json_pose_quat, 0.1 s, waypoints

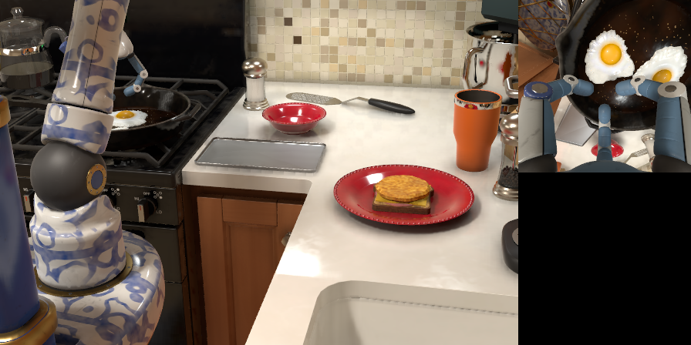R 515 176 1047, 0 0 -100, 100 8 0, 33, tips 0 -25 132, 21 12 133, -21 12 132. Base. Camera -820 -628 1539, 86 31 -41, 33 -94 -3
{"arm": {"position": [0.515, 0.176, 1.047], "rotation": [0.001, 0.677, 0.736, -0.001], "gripper": 0.033, "thumb": [0.000, -0.025, 0.132], "index": [0.021, 0.012, 0.133], "middle": [-0.021, 0.012, 0.132]}, "base": [0.000, 0.000, 0.000]}

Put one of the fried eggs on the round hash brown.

{"arm": {"rotation": [0.000, 0.675, 0.737, -0.006], "thumb": [0.000, -0.025, 0.133], "index": [0.021, 0.013, 0.133], "middle": [-0.021, 0.013, 0.133]}}
